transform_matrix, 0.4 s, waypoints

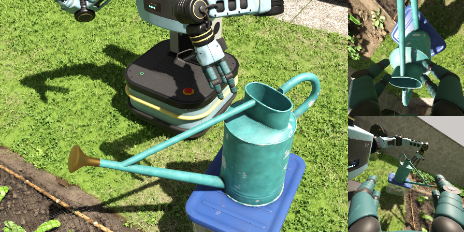R 338 -203 677, 5 100 -7, 90 -2 43, 112, tips 19 -66 131, 19 66 131, -19 66 131, -19 -66 131. L 493 458 633, -2 43 -90, -68 -67 -30, 64, tips 19 40 131, 19 -40 131, -19 -40 131, -19 40 131. Camera 1301 871 1310, -62 -44 -65, -56 83 -3
right matrix: -0.426 0.904 0.050 0.338 0.085 -0.015 0.996 -0.203 0.901 0.428 -0.070 0.677; gripper: 0.112; thumb: 0.019 -0.066 0.131; index: 0.019 0.066 0.131; middle: -0.019 0.066 0.131; ring: -0.019 -0.066 0.131
left matrix: 0.730 -0.683 -0.025 0.493 -0.611 -0.668 0.425 0.458 -0.307 -0.295 -0.905 0.633; gripper: 0.064; thumb: 0.019 0.040 0.131; index: 0.019 -0.040 0.131; middle: -0.019 -0.040 0.131; ring: -0.019 0.040 0.131

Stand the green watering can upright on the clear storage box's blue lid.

right matrix: -0.426 0.903 0.051 0.338 0.086 -0.016 0.996 -0.202 0.901 0.429 -0.071 0.678
left matrix: 0.730 -0.683 -0.028 0.487 -0.610 -0.669 0.424 0.403 -0.308 -0.293 -0.905 0.668; thumb: 0.019 0.041 0.131; index: 0.019 -0.041 0.131; ring: -0.019 0.041 0.131
